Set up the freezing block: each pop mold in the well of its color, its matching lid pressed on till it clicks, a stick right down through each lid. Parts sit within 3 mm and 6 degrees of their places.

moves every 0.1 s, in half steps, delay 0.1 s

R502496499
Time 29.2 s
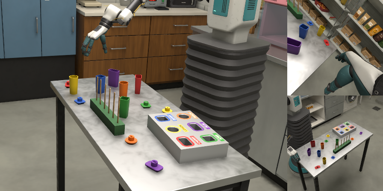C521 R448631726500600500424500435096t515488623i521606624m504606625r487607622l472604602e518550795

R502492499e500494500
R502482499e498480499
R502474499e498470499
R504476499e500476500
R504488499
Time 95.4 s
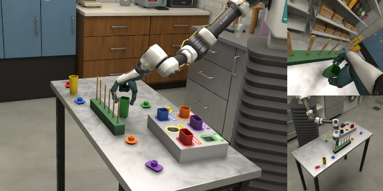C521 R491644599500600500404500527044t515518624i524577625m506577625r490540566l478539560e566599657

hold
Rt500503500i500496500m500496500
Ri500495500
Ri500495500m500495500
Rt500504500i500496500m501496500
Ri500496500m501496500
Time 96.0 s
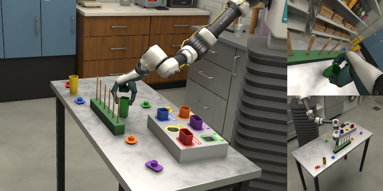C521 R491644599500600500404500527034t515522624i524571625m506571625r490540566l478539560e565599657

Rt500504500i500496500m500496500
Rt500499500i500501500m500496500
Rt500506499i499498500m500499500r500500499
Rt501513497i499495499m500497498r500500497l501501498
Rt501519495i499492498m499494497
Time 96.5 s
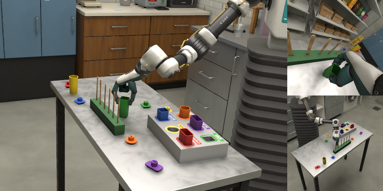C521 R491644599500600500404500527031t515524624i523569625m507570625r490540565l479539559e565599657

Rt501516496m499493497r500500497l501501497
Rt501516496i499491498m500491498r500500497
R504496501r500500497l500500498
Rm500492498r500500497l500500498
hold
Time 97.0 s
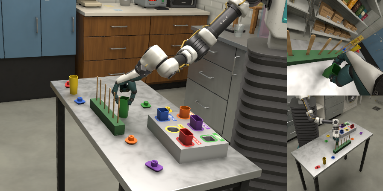C521 R491644599500600500404500527029t515525624i523569625m507569625r490540560l479540555e566599657

Rr500501497l500501498
hold
Rr500501498l500501498
R502496499
Rr500501498l500501498
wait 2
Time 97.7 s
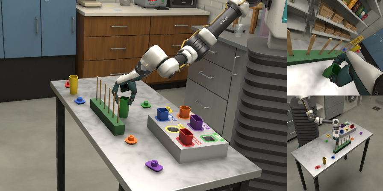C521 R491644599500600500404500527029t515525624i523569625m506569625r490542556l478542551e566599657

R504476499500498500500r499502499
R507452496500494500500
R523426486500488500500
R542412470500484500500
R560416454500482500500
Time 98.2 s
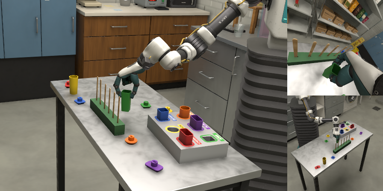C521 R494634597500600500402500521029t515525624i523569625m506569625r490543556l478542551e564598659

R572430443500482500500
R583448434502482501500
R586458430502480501500
R588468429500480500500
R590474430499482502500
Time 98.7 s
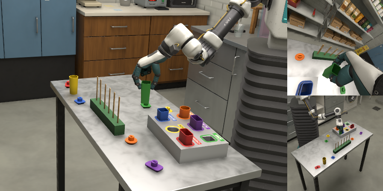C521 R515619579499600500400499503029t515525624i523569625m506569625r490543556l478542551e574602645

R590480430499482502500
R590482430500482500500
R591484428500480500500
R592488430500480500500
R592490430500482500500
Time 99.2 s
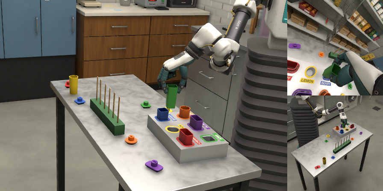C521 R538615560498600500401498486029t515525624i523569625m506569625r490543556l478542551e594604628

R590490430500482500500
R591498428499480502500
R590510431498480501500
R584530436498482499500
R571548447500482500500
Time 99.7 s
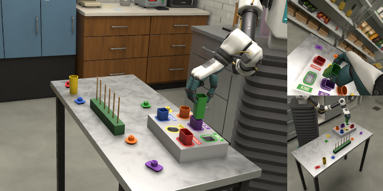C521 R560617542497600500405498470029t515525624i523569625m506569625r490543556l478542551e613601618

R546554467500486500500
R523546486498492499500
R507528498498496499500
R502510501
hold
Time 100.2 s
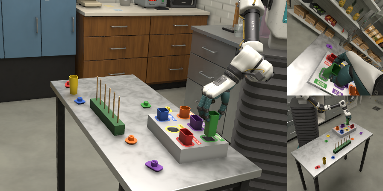C521 R566627537498600500407498463029t515525624i523569625m506569625r490543556l478542551e617602619

hold
hold
R501510502499500502500
R501526502
R501542504
R501546502
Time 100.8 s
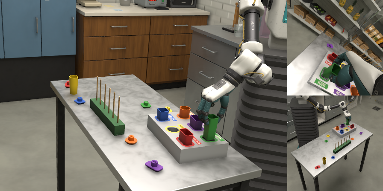C521 R566632537497600500407497463029t515525624i523569625m506569625r490543556l478542551e618604620

R501544502
R502538501
R502530501
R503518503
R503506503m499491497
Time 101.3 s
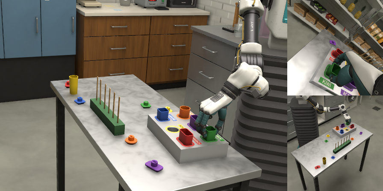C521 R566642537497600500407497463029t515525624i523569625m506569625r490543556l478542551e617605622

hold
R501502502500498500500
hold
hold
Rt500508498i500496499m500496498
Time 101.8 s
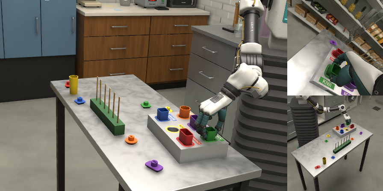C521 R566642537497600499408497462029t515524624i523569625m506569625r490543556l478542551e617605622

Rt499500500i500500501m500500501
Rt500498500i500502500m500502500
Rt500496500i500504500m500504500
R504498501t500495500i500506499m500506499r500499502l500499501
Ri500505500m500505500r501496504l501498505
Rr500499505l500499503
Rr500499503l501499505
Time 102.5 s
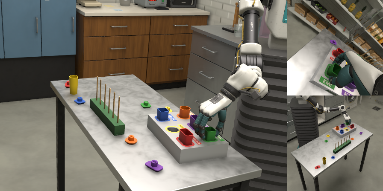C521 R566643537497600499408497462041t515519624i523575625m506575625r490541558l478541553e617605622

Rr500501504l501499504
hold
Rr500500503l500499502
hold
Rr500500502l500500501
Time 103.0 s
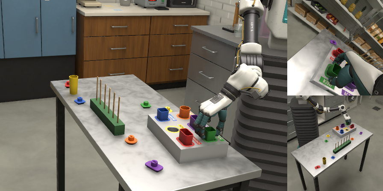C521 R566643537497600499408497462043t515518624i523576625m506576625r490541564l478539559e617605622

R501494502t500496500i500504500m500504500r500500502
R501484502r500499501
R501470502t500494500i500505500m500506500
R504454501t500494500i500505500m500506500
R504446501
R504450501
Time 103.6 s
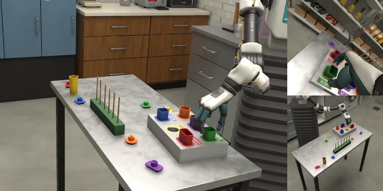C521 R566635537497600499408497462059t515510624i523583626m506584625r490540566l478539559e618604621

R502462501
R502476501
hold
hold
hold
B499498500
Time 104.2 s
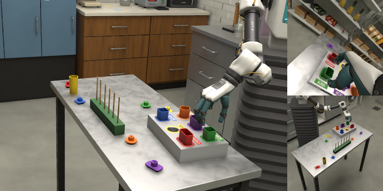C521 R566630537497600499408497462060t515509624i524584626m506585625r490540566l478539559e617603620

B495493500
B491486500
B486479500
B482472500
B478467501
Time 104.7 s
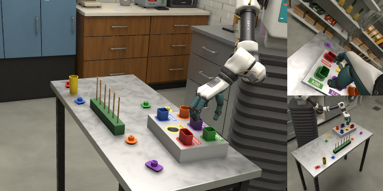C521 R559630545497600500408497462060t515509624i524584626m506585625r490540566l478539559e610604628

B476465501
B476464500
B476463500
B477465501
B479469501
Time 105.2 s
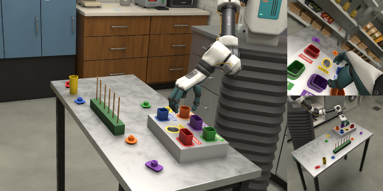C521 R543630562497600499408497462060t515509624i524584626m506585625r490540566l478539559e594603645

B483474500
B487480500
B491487500
B495494500
hold
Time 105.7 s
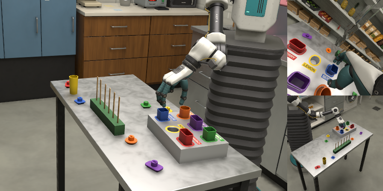C521 R535630571497600499408497462060t515509624i524584626m506585625r490540566l478539559e588603652

hold
hold
hold
hold
hold
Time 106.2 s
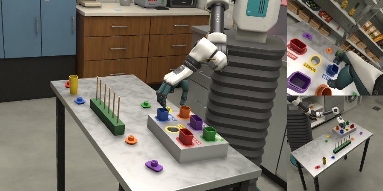C521 R536630570497600499408497462060t515509624i524584626m506585625r490540566l478539559e587603653

hold
hold
hold
hold
R498478506500502500500
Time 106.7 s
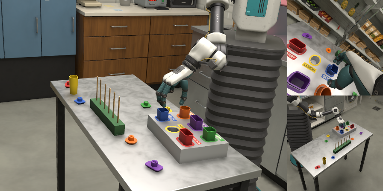C521 R536630570497600499408497462060t515509624i524584626m506585625r490540566l478539559e587603653

R490458512500504500500
R468442526500508500500
R446442545500510500500
R430452559500512500500
R421468567500512500500
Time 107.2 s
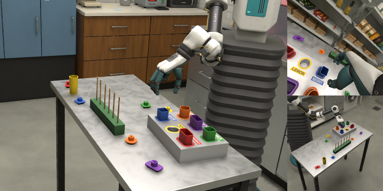C521 R527620577497600499406497467060t515509624i524584626m506585625r490540566l478539559e582603653

R416484572501512498500
R414492572501512498500
R416496570500512500500
R416496570502512501500
R416498570502512501500
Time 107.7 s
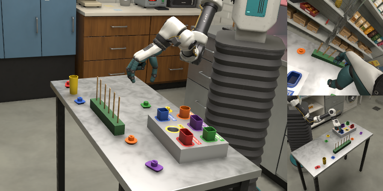C521 R505617595498600499403498477060t515509624i524584626m506585625r490540566l478539559e563606664

R414496570500512500500
R416498570500512500500
R416496572500512500500
R416498572500512500500
R416496570500512500500
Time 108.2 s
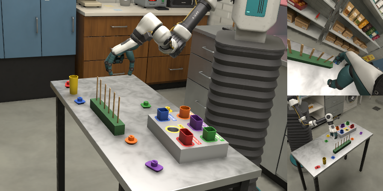C521 R481618614499600500401499489060t515509624i524584626m506585625r490540566l478539559e538600685

R416496570500512500500
R416498570500512500500
R414498570500512500500
R414498570500512500500
R414500570500512500500
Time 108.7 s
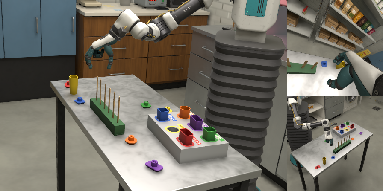C521 R458618633500600500400500499060t515509624i523584626m506585625r490540566l478539559e522587703

R416504570500512500500
R419510569500512500500
R422520565499512502500
R430542559499512502500
R440556550500510500500
